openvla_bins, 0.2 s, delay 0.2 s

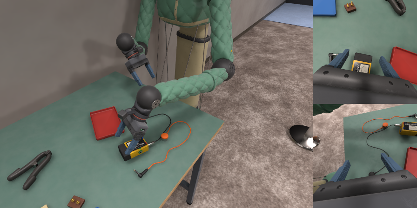R -49 -124 968, 50 86 14, -61 46 -65, 92. L -129 149 744, -49 82 29, -51 -54 67, 90. Camera 662, 0 -78 -63

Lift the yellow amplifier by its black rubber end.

128 128 128 128 128 128 213 128 139 136 128 128 128 195
